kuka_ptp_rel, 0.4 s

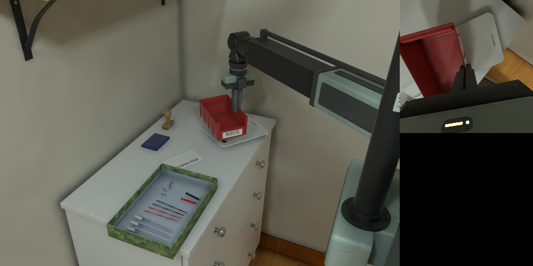R joints -54 287 0 -90 9, 524 653 925, 0 0 -100, 70 -71 0, 2. Torso joints 682. Camera -672 214 1587, 77 38 -52, 44 -90 -1

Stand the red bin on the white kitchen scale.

PTP_REL {A1 3.52, A2 12.0, A3 0.07, A4 0.07, A5 -8.24}
GRIP(0.0)
